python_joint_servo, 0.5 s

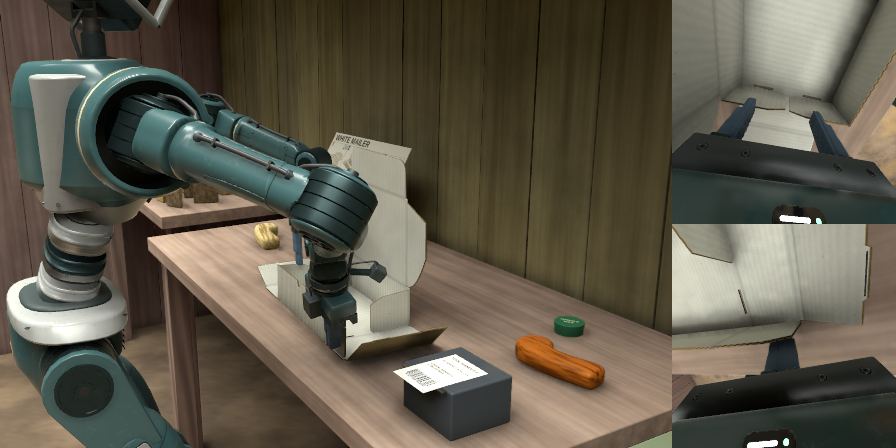R joints 65 62 -103 123 55 -50 74, 352 -190 34, 18 26 -95, -4 -96 -28, 0. L joints 83 30 -103 89 83 -72 -34, 484 126 85, 2 0 -100, -100 9 -2, 76. Torso joints 427. Base. Camera -193 -1217 543, 46 85 -25, 88 -48 -1
right.servo_j([1.140, 1.082, -1.797, 2.140, 0.953, -0.877, 1.295])
right.gripper.move(0.000)
left.servo_j([1.441, 0.524, -1.803, 1.557, 1.445, -1.260, -0.597])
left.gripper.move(0.076)
torso.move(0.427)
base.move(0.000, 0.000, 0.000)

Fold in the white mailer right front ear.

right.servo_j([1.199, 0.843, -1.736, 1.840, 1.229, -0.925, 1.140])
right.gripper.move(0.003)
left.servo_j([1.418, 0.516, -1.813, 1.532, 1.444, -1.247, -0.607])
